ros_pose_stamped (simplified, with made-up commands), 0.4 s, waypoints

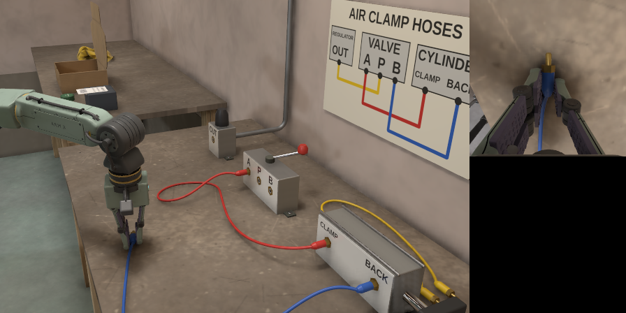R 524 118 21, 2 10 -99, 97 -24 0, 14. Base. Camera 371 -741 579, 38 83 -40, 91 -42 0
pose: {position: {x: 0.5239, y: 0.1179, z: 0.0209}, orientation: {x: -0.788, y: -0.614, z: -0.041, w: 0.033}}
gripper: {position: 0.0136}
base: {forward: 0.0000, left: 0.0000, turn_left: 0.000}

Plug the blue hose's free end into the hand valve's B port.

pose: {position: {x: 0.5723, y: 0.1215, z: 0.0871}, orientation: {x: -0.852, y: -0.513, z: -0.103, w: -0.004}}
gripper: {position: 0.0000}
base: {forward: 0.0001, left: 0.0000, turn_left: 0.000}
